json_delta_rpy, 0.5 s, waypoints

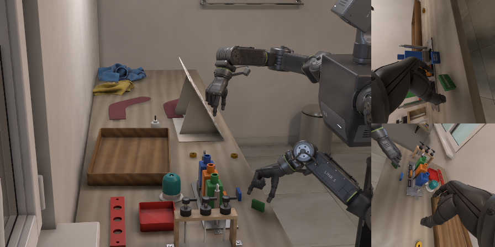R 433 -272 232, -1 0 -100, 58 82 0, 39, tips 12 3 105, 13 74 105, 5 36 62, -8 34 55, -18 33 50. L 353 32 50, 44 37 -82, -64 77 1, 42, tips 12 -2 105, 12 -77 105, 5 -36 62, -8 -34 55, -18 -33 50. Base. Camera 783 1461 835, -12 -93 -35, -99 13 2

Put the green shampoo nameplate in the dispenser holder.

{"right": {"position": {"x": 0.0, "y": -0.1, "z": 0.0}, "thumb": {"thumb_x": 0.0, "thumb_y": 0.1, "thumb_z": 0.0}, "index": {"index_x": 0.0, "index_y": 0.2, "index_z": 0.0}, "middle": {"middle_x": 0.0, "middle_y": 0.0, "middle_z": 0.1}, "ring": {"ring_x": 0.0, "ring_y": 0.0, "ring_z": 0.1}, "little": {"little_x": 0.5, "little_y": 0.4, "little_z": -0.9}}, "left": {"position": {"x": 0.2, "y": 1.5, "z": -25.3}, "rotation": {"roll": -0.4, "pitch": 0.1, "yaw": 0.5}, "grip": 0.41, "thumb": {"thumb_x": 0.1, "thumb_y": -5.7, "thumb_z": 0.0}, "index": {"index_x": 0.0, "index_y": 7.0, "index_z": 0.0}, "middle": {"middle_x": 0.0, "middle_y": -0.1, "middle_z": -0.5}, "ring": {"ring_x": -0.1, "ring_y": -0.1, "ring_z": -0.5}, "little": {"little_x": 0.5, "little_y": 0.0, "little_z": -0.6}}, "base": {"forward": -0.1, "left": 0.0, "turn_left": 0.0}}
